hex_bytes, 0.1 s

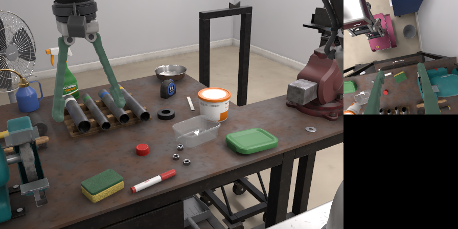R -158 270 587, 0 100 0, -90 0 -44, 96. Camera 593, -2 44 90, 100 4 0

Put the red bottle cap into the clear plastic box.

7537908817FB7DF7DF4AA
